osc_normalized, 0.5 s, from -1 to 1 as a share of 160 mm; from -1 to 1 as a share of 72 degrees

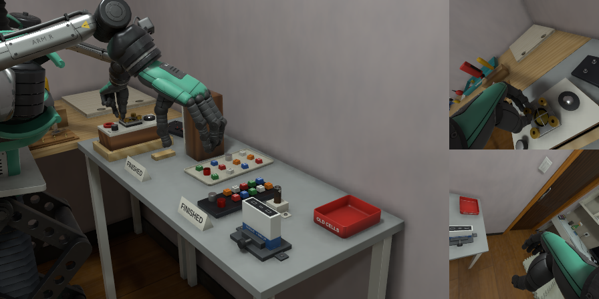R 262 -479 343, 1 -1 -100, 77 -63 1, 60, tips 15 9 124, 21 84 125, 4 84 125, -12 85 122, -27 87 109. L 396 384 118, 0 -1 -100, 10 -100 1, 10, tips 16 -34 124, 24 -58 125, 6 -59 124, -10 -40 65, -21 -39 58. Base. Camera -43 -1186 645, 43 82 -39, 88 -47 -3

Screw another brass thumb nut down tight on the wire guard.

[0.000, 0.000, 0.000, 0.000, 0.000, 0.000, -0.26, 0.000, 0.000, 0.000, 0.000, 0.000, 0.000, 0.000, 0.000, 0.000, 0.000, 0.000, 0.000, 0.000, 0.000, 0.000, -0.002, 0.000, 0.001, -0.003, -0.008, -0.820, 1.00, 0.001, -0.017, -0.007, -0.002, 0.010, -0.002, 0.000, 0.009, -0.004, 0.001, 0.001, -0.023, 0.001, 0.000, -0.016, 0.000, 0.000, 0.000]
